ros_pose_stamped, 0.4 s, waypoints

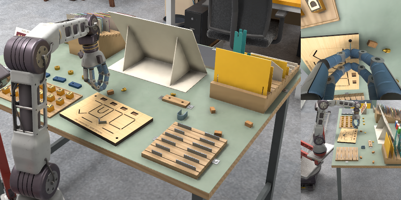R 666 259 911, 4 -17 -98, 96 28 -1, 0, tips 18 -7 146, 18 7 146, -18 6 146, -18 -5 146. Base. Camera 124 -1143 1758, 41 74 -53, 87 -50 -3
pose: {position: {x: 0.6661, y: 0.2588, z: 0.9108}, orientation: {x: 0.596, y: 0.798, z: -0.058, w: 0.069}}
gripper: {position: 0.0000}
thumb: {thumb_x: 0.0184, thumb_y: -0.0067, thumb_z: 0.1459}
index: {index_x: 0.0184, index_y: 0.0066, index_z: 0.1458}
middle: {middle_x: -0.0184, middle_y: 0.0059, middle_z: 0.1462}
ring: {ring_x: -0.0184, ring_y: -0.0052, ring_z: 0.1463}
base: {forward: 0.0000, left: 0.0000, turn_left: 0.000}

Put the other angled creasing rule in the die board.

pose: {position: {x: 0.5684, y: 0.2091, z: 0.9115}, orientation: {x: 0.810, y: 0.573, z: -0.106, w: 0.070}}
thumb: {thumb_x: 0.0184, thumb_y: 0.0006, thumb_z: 0.1424}
index: {index_x: 0.0184, index_y: -0.0054, index_z: 0.1403}
middle: {middle_x: -0.0184, middle_y: -0.0066, middle_z: 0.1399}
ring: {ring_x: -0.0184, ring_y: 0.0080, ring_z: 0.1399}
base: {forward: -0.0001, left: 0.0001, turn_left: 0.000}
